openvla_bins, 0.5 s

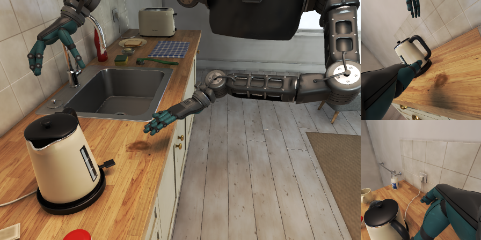R -331 -145 694, 18 98 8, -94 20 -29, 96, tips 15 -12 123, 21 102 126, 4 106 125, -13 106 122. L -30 46 846, -30 88 36, 79 2 61, 28, tips 55 -104 75, 26 -140 101, 4 -154 102, -18 -145 97. Camera 1473, -2 -83 -56

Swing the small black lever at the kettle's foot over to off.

done
